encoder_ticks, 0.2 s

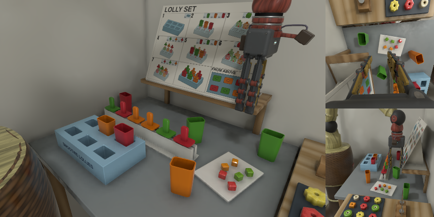R joints 32 26 26 73 0 55 -114, 596 -355 198, 0 0 -100, -99 14 0, 52. Torso joints 247. Camera 74 -431 394, 75 51 -42, 57 -82 1
2414,2346,2345,2878,2048,2670,753,52,247

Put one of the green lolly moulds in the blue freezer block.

2424,2437,2299,2773,2041,2725,752,52,247
